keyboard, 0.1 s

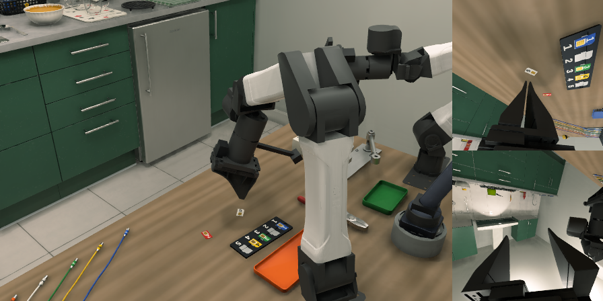R 195 413 1042, -99 8 10, -7 33 -94, 75. L 38 582 811, -32 95 -1, 10 2 -99, 5. Camera 630, 0 50 87, 100 0 0

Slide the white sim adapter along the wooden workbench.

L> a2 f3 w1 q2
